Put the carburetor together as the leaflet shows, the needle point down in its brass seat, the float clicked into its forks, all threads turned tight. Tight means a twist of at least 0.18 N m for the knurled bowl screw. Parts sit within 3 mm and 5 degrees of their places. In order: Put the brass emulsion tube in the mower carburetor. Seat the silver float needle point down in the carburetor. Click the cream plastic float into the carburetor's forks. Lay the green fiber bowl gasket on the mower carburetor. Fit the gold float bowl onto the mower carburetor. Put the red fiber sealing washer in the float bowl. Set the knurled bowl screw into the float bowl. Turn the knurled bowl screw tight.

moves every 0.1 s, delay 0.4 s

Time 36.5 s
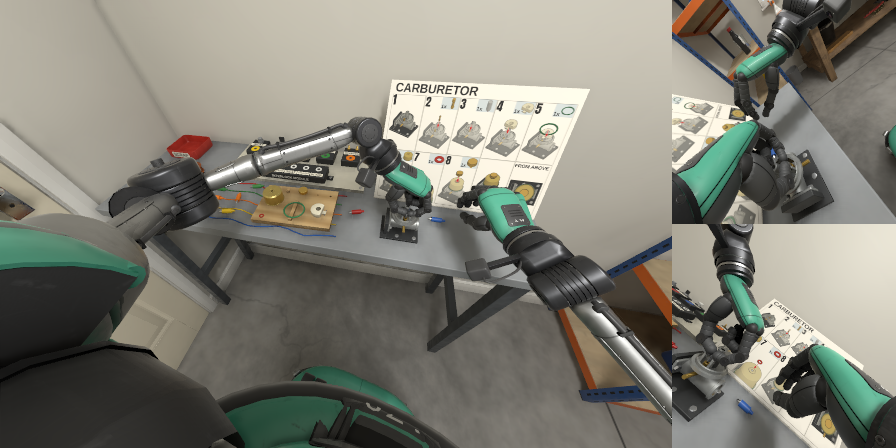C550 R568593333496575565496434575008t515535624i521558625m504558625r488559622l472561610e604587206 L540600336507600498403507522000t518462606i520447608m507456566r490459559l479459554e436560315 E521545

Lt500505501i500496501
Lt500507502i499495500
Li499495501
Lt501505501i500497500
Li501500500
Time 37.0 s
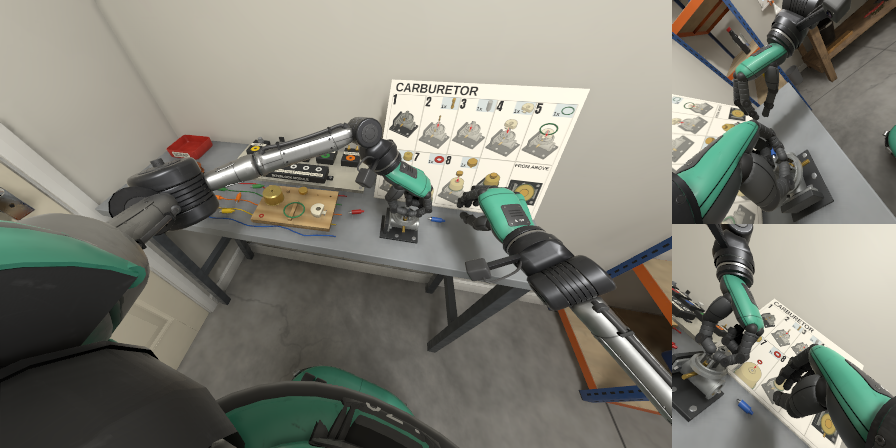C550 R568593333496575565496434575008t515535624i521558625m504558625r488559622l472561610e604587206 L540600336507600498403507522000t518463605i520446608m507456566r490459559l479459554e436560315 E521545

Lt500503501i500501500
Lt499501501i499499500m500501508r500501507l500502506
L500497500t499500500i499500499
L500491500t500497499i500502498m500500504r500500503l500501503
L500483500t500497499m500500497r500500497l500499498
L500475500i500502499m500500497r500500497l501500497
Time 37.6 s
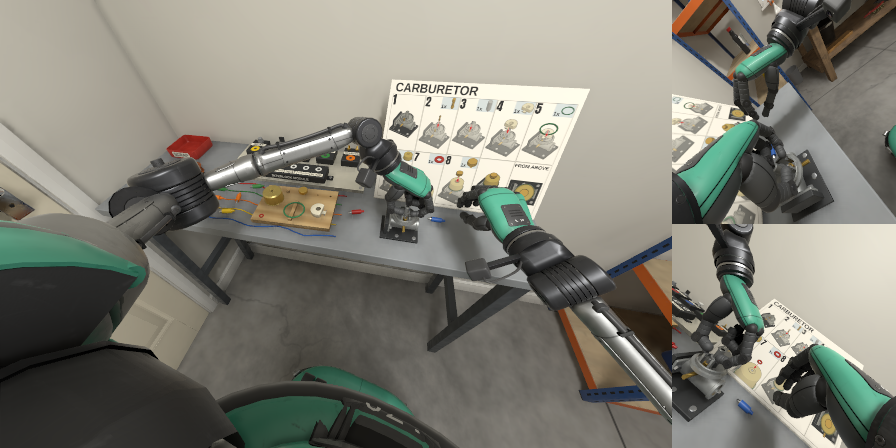C550 R568593333496575565496434575008t515535624i521558625m504558625r488559622l472561610e604587206 L540600336507600498403507522005t519469606i519441608m507456566r490459559l479459554e436560315 E521545

L500472500t499499501i499497501m500500502r500500502l500500502
L500472500m500501503r500500502l500501503
L500480499m500500502r500500502l500500502
L500490500m500500502r500500501l500500501
hold
